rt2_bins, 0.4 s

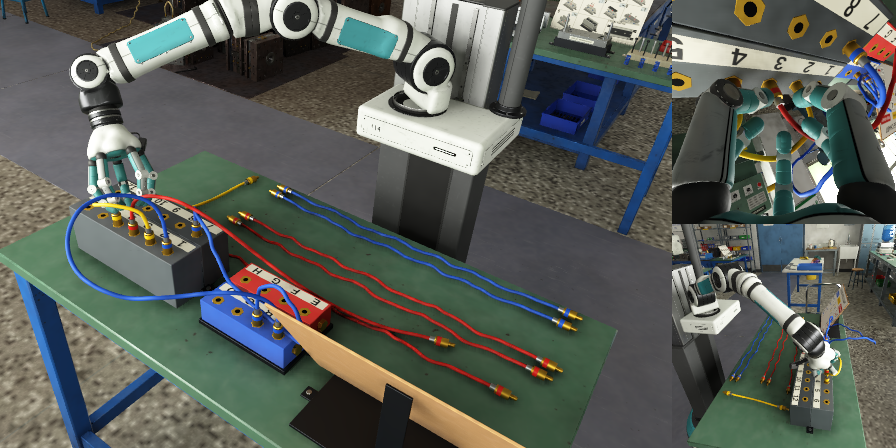R 725 -272 173, 25 55 -80, 44 67 60, 42, tips 0 -30 147, 27 -9 147, 17 23 147, -16 22 146, -29 -11 146. Base. Camera 1291 560 798, -70 -44 -57, -57 82 6

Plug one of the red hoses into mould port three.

0 49 114 138 128 128 128 186 128 128 128 128 128 128 128 127 128 128 129 128 130 131 128 128 128 128
